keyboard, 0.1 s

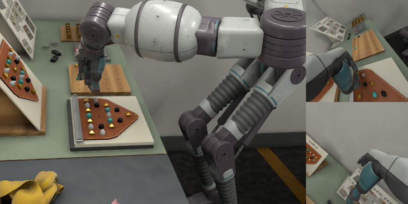R -387 157 1515, 0 100 0, -91 0 -41, 119, tips 21 -14 152, 30 130 154, 6 130 155. L -141 516 1168, 1 100 -4, 45 -4 -89, 0, tips 24 -42 134, 27 -69 136, 8 -56 79. Camera 1357, 3 42 91, 100 -8 0

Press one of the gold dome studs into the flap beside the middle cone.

L> d7 f1 s21 e2
